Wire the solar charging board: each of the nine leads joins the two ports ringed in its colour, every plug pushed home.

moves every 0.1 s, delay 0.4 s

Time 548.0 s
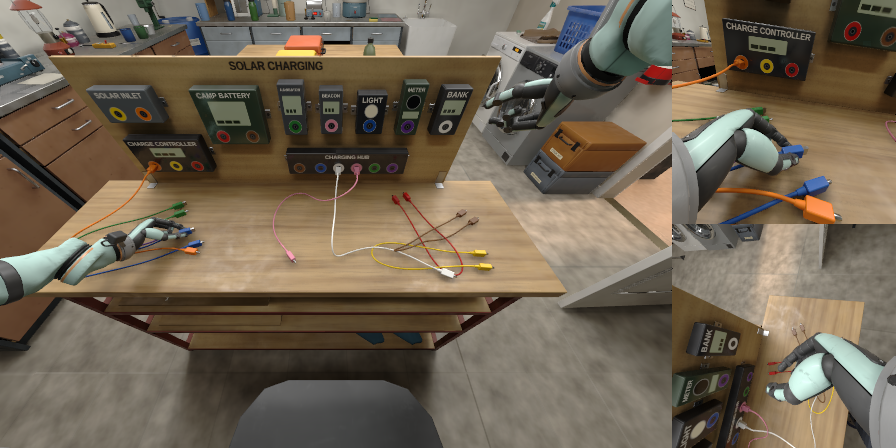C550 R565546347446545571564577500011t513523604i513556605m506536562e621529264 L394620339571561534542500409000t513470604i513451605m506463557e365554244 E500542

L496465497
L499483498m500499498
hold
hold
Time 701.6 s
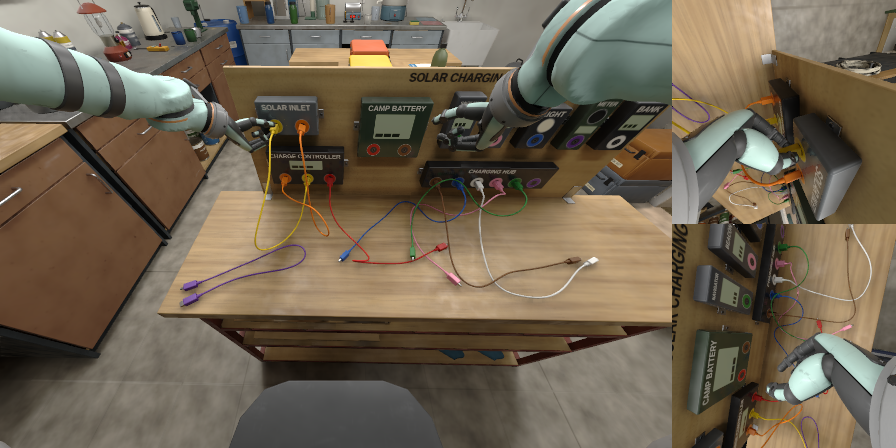C550 R546549341441537571553585500010t513523604i513556605m505536563e617520266 L460567375579502562500400503000t514468604i513450606m505463553e409508284 E500542

R509498497
hold
R500499500500500500500
hold
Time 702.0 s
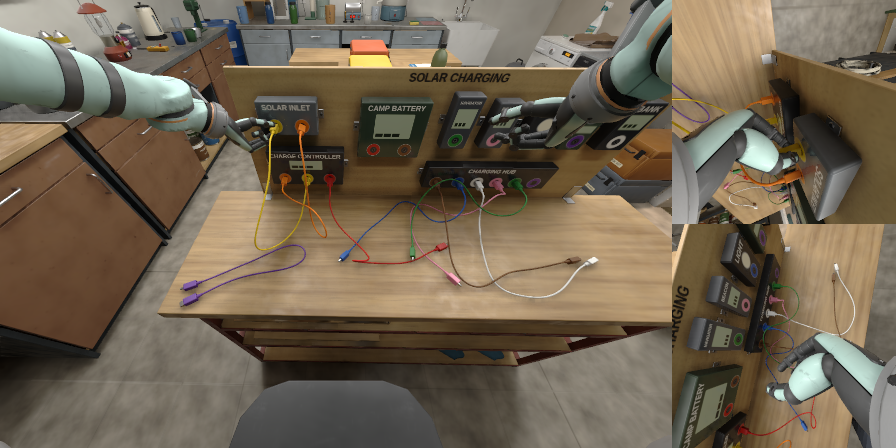C550 R567547336446544571563578500010t513523604i513556605m505536563e624522252 L460567375579502562500400503000t514468604i513450606m505463553e409508284 E500542

hold
hold
hold
R499498499
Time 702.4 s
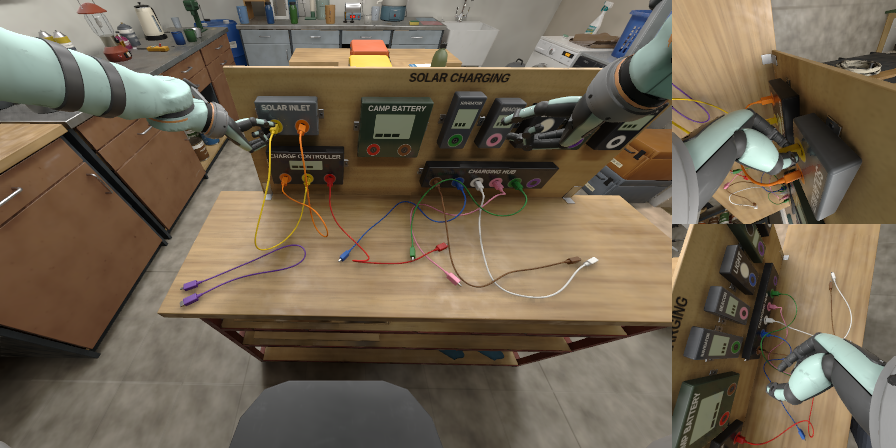C550 R569547336447545571564577499010t513523604i513556605m505536563e624522251 L460567375579502562500400503000t514468604i513450606m505463553e409508284 E500542

hold
hold
R500499499
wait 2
L501498500t501490496i503517493
L501499499t501500500i500501500
Lt500501500i500499500
